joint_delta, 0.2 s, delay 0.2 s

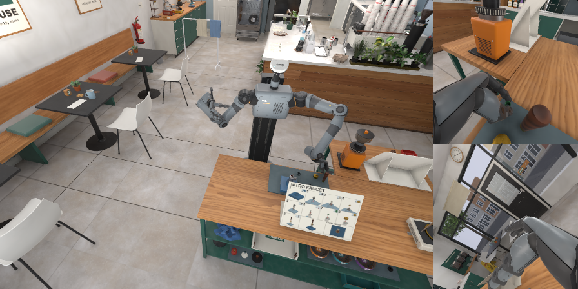R joints 4 31 57 119 -86 81 -118, 418 -365 515, 42 91 1, 90 -42 -10, 96, tips 17 -13 122, 29 106 123, 6 107 125, -18 107 121. L joints 76 75 -112 102 -127 76 24, 467 433 45, 57 26 -78, 61 -76 20, 0, tips 16 -36 123, 25 -60 125, 6 -44 68, -13 -42 60. Torso joints 678. Base. Camera 1649 -282 1315, -74 -8 -67, -11 99 0

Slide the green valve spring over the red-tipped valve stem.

L553487522574483540456500t501495499i500506498m500500500r500500500 B500500500
